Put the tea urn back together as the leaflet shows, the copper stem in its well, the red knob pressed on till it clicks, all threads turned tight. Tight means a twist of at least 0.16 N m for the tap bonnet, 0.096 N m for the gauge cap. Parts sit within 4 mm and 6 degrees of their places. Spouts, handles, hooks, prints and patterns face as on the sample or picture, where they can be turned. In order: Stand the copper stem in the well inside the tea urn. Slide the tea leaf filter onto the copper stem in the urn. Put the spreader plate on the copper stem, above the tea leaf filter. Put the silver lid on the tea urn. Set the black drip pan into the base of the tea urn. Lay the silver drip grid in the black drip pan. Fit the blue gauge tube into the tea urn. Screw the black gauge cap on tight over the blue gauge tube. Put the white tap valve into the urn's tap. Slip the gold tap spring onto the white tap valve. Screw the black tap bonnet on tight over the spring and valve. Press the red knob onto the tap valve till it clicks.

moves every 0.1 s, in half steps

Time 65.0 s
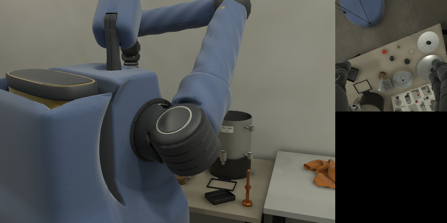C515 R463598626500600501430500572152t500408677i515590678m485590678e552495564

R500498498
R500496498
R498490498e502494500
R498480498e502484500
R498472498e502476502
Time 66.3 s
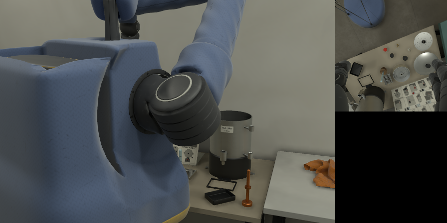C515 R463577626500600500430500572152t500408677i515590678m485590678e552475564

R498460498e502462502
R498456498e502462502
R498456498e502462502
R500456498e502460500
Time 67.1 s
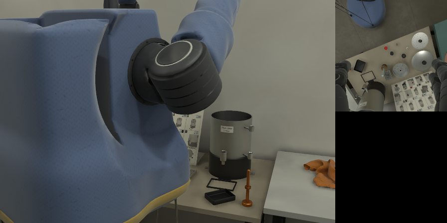C515 R463559626500600500430500572152t500408677i515590678m485590678e552457564

R500456498e502460500
R500458498e502462502
R498456498e502462502
R498454498e502460500
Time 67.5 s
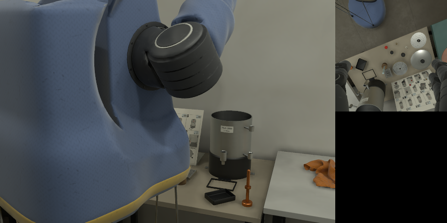C515 R463550627500600500430500572152t500408677i515590678m485590678e552448564

R499458496e502460500
R499458496e504462499
R498460498e502464502
R498458498e502462502
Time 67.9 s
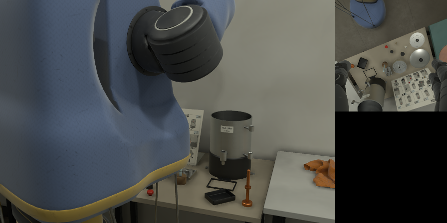C515 R463541627500600501430500572152t500408677i515590678m485590678e552440564

R500456498e502460500
R500456498e504462499
R497460496e502464502
R497458496e502460502
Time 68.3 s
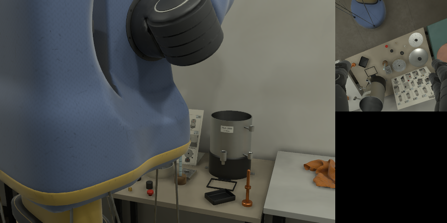C515 R463532627500600500430500572152t500408677i515590678m485590678e552431564

R498456498e502458502
R500458498e504462501
R499464496e504466503
R499474496e504474503
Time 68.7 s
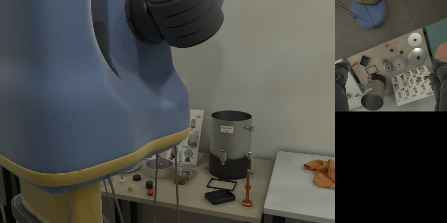C515 R463525627500600500430500572152t500408677i515590678m485590678e552422564

R498482498e502482502
R498490498
hold
hold
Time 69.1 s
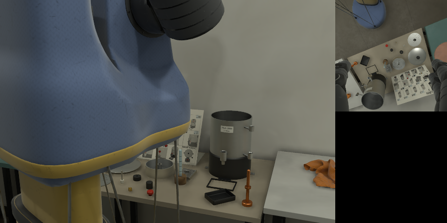C515 R463522627500600500430500572152t500408677i515590678m485590678e552420564

hold
B500501501
B500506503
B500515508
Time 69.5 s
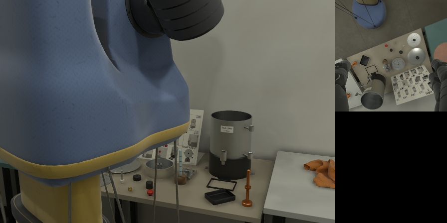C515 R462521627500600501430499571152t500408677i515590678m485590678e551419565

R494498501 B500525514
B499534519
B499542523
B499549526
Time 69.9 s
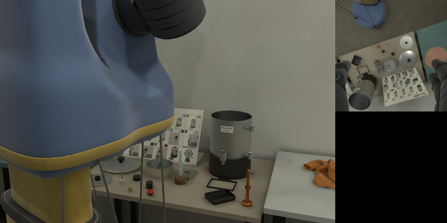C515 R441522639500600500426500567152t500408677i515590678m485590678e535420580

B499553529
B498557532
B498559533
B499560533
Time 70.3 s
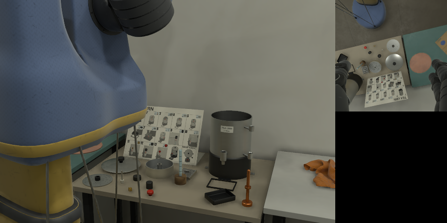C515 R412522652500600501420500560152t500408677i515590678m485590678e509419603

B499559533
B498556531
B498552528
B499546525
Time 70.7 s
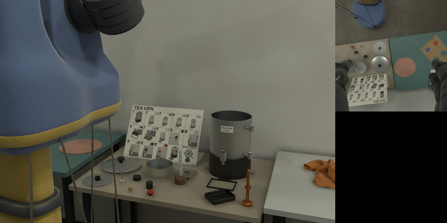C515 R374522665500600500415500552152t500408677i515590678m485590678e480419624

B500538521
B500530517
B500521512
B500512507
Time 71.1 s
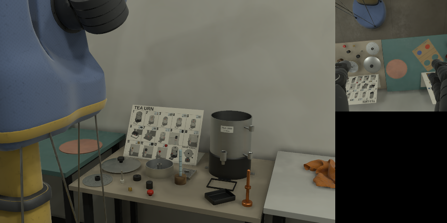C515 R359522669500600500412500548152t500408677i515590678m485590678e464419635

hold
hold
hold
hold
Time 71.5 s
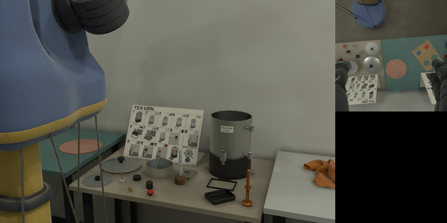C515 R359521669500600501412500548152t500408677i515590678m485590678e462419636

hold
E498500
R498498498 E483502
E454505
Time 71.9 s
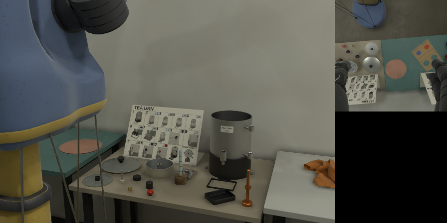C515 R358522669500600500412500548152t500408677i515590678m485590678e461419636

E420510
E389513
E370516
E365516
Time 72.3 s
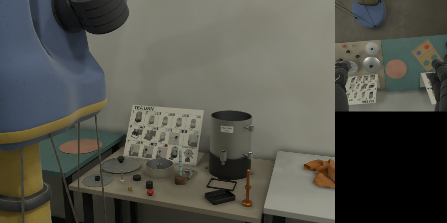C515 R359522669500600500412500548152t500408677i515590678m485590678e462419636

E377514
E403511
E439507
hold
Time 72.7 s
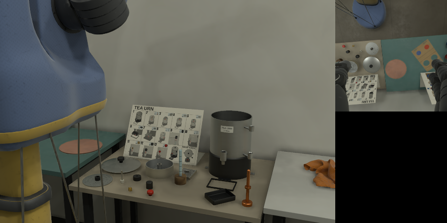C515 R358522669500600500412500548152t500408677i515590678m485590678e462419636

hold
hold
hold
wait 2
R523510492t500503500i500497500m500497500e519480485
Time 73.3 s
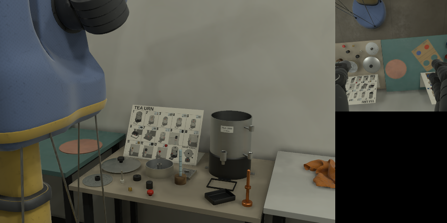C515 R358522669500600500412500548152t500408677i515590678m485590678e462419636

R546524487t500512500i500489500m500489500e535458470
R567532478i500488500m500488500e555464471
R579536473499498501500t500510499i500489499m500489499e573490484
R589542472t500508499i500490499m500490499e585514494
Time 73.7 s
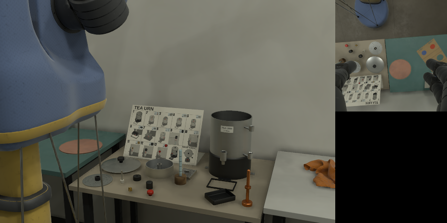C515 R371529666500600501412500547135t500420677i515578678m485578678e472413630

R590544473t500507500i500489500m500489500e588522497
R589546472500498500500t500506500i500488500m500488500
R584544470t500506500i500487500m500487500
R584544470t500507500i500488500m500488500
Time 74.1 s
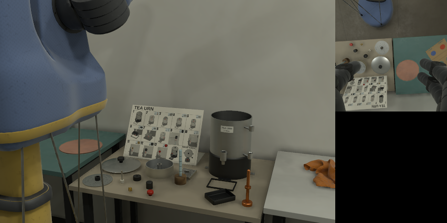C515 R391539660499600501411499546113t500428677i515564678m485564678e491418629

R583542471499498499500t500508500i500488500m500488500e577522485
R583544471t500508500i500488500m500488500e574520482
R584544473t500509500i500488500m500488500e577522480
R584542473t500509500i500488500m500488500
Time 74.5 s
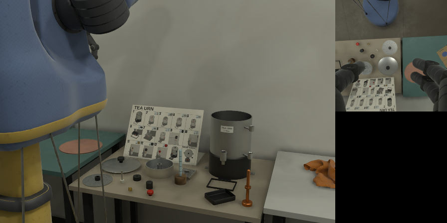C515 R410549654499600500411499545089t500438677i515550678m485550678e508422625

R583542474499498499500t500510500i500489500m500489500
R583544474t500510500i500495500m500495500
R583544474500498500500t500510500i500496500m500496500e575526468
R581542473t500512500
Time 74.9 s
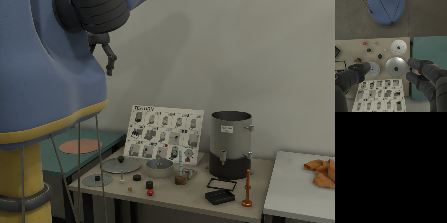C515 R429559649499600500410499544069t500449677i515541678m485541678e525429619

R583542471t500502500i500497500m500497500
R584544473500498497500t500512498i500489498m500489498e583556466
R583544474t500501500i500499500m500499500e582556462
R583544474t500513498i500493499m500493499e578544454
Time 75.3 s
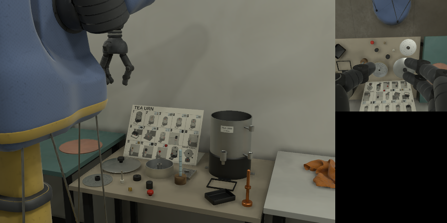C515 R448568643499600500410499543052t500460676i515534677m485534677e542438611

R584542473499498499500t500500501i500505501m500505501e574536447
R581542473e570534446
R581544473501498499500e570538440
R581542473e569538436
